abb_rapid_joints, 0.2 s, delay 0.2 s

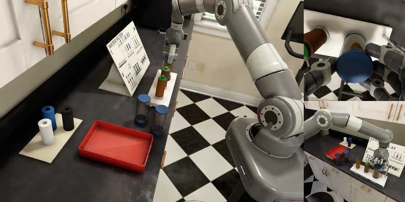R joints 68 55 -6 56 -18 81 0, 289 -683 1081, 0 0 -100, -12 -99 0, 53, tips 0 -38 175, 30 25 178, 0 38 178, -30 19 178. Torso joints 891. Camera 517 470 1640, -12 -79 -60, -99 4 14
MoveAbsJ [68.5,55.4,-6.1,56.3,-17.8,81.2,-0.4], vmax, fine, tool0;
g_MoveTo 52.7;
Set_thumb [0.0,-38.2,175.5];
Set_index [30.3,25.2,177.7];
Set_middle [0.0,37.8,178.1];
Set_ring [-30.3,18.6,177.5];
Set_torso [890.7];

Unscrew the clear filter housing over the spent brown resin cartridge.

MoveAbsJ [72.3,55.6,2.5,55.5,-25.9,81.6,-45.2], vmax, fine, tool0;
g_MoveTo 37.4;
Set_thumb [0.0,-9.4,166.5];
Set_index [30.3,10.1,172.9];
Set_middle [0.0,20.2,174.2];
Set_ring [-30.3,5.0,172.4];
